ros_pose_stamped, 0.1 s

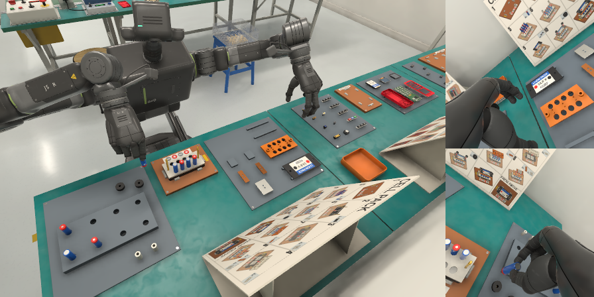R 513 -179 146, 0 0 -100, 100 -4 0, 2, tips 15 34 124, 16 58 126, 7 45 63, -10 42 57, -22 41 51. L 553 338 148, 0 0 -100, -100 0 0, 73, tips 15 -3 124, 24 -91 125, 6 -91 125, -10 -41 66, -21 -39 60. Base. Camera 960 -217 639, -55 37 -75, 50 86 5
right_pose: {position: {x: 0.5133, y: -0.1791, z: 0.1460}, orientation: {x: 0.720, y: 0.694, z: -0.001, w: 0.002}}
right_gripper: {position: 0.0025}
right_thumb: {thumb_x: 0.0148, thumb_y: 0.0338, thumb_z: 0.1243}
right_index: {index_x: 0.0158, index_y: 0.0577, index_z: 0.1255}
right_middle: {middle_x: 0.0066, middle_y: 0.0447, middle_z: 0.0632}
right_ring: {ring_x: -0.0097, ring_y: 0.0415, ring_z: 0.0567}
right_little: {little_x: -0.0218, little_y: 0.0411, little_z: 0.0514}
left_pose: {position: {x: 0.5530, y: 0.3380, z: 0.1481}, orientation: {x: -0.707, y: 0.707, z: -0.001, w: 0.001}}
left_gripper: {position: 0.0731}
left_thumb: {thumb_x: 0.0150, thumb_y: -0.0027, thumb_z: 0.1245}
left_index: {index_x: 0.0235, index_y: -0.0905, index_z: 0.1253}
left_middle: {middle_x: 0.0063, middle_y: -0.0911, middle_z: 0.1251}
left_ring: {ring_x: -0.0097, ring_y: -0.0406, ring_z: 0.0656}
left_little: {little_x: -0.0214, little_y: -0.0386, little_z: 0.0597}
base: {forward: 0.0000, left: 0.0000, turn_left: 0.000}

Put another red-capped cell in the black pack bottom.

right_pose: {position: {x: 0.4987, y: -0.1298, z: 0.1430}, orientation: {x: 0.712, y: 0.702, z: -0.001, w: 0.001}}
right_gripper: {position: 0.0005}
right_thumb: {thumb_x: 0.0166, thumb_y: 0.0459, thumb_z: 0.1207}
right_index: {index_x: 0.0176, index_y: 0.0472, index_z: 0.1216}
right_middle: {middle_x: 0.0066, middle_y: 0.0447, middle_z: 0.0631}
right_ring: {ring_x: -0.0107, ring_y: 0.0424, ring_z: 0.0558}
right_little: {little_x: -0.0216, little_y: 0.0415, little_z: 0.0510}
left_pose: {position: {x: 0.5532, y: 0.3384, z: 0.1475}, orientation: {x: -0.707, y: 0.707, z: -0.001, w: 0.001}}
left_gripper: {position: 0.0737}
left_thumb: {thumb_x: 0.0151, thumb_y: -0.0020, thumb_z: 0.1244}
left_index: {index_x: 0.0235, index_y: -0.0909, index_z: 0.1252}
left_middle: {middle_x: 0.0063, middle_y: -0.0914, middle_z: 0.1251}
left_ring: {ring_x: -0.0097, ring_y: -0.0406, ring_z: 0.0651}
left_little: {little_x: -0.0212, little_y: -0.0386, little_z: 0.0597}
base: {forward: 0.0001, left: -0.0001, turn_left: 0.000}
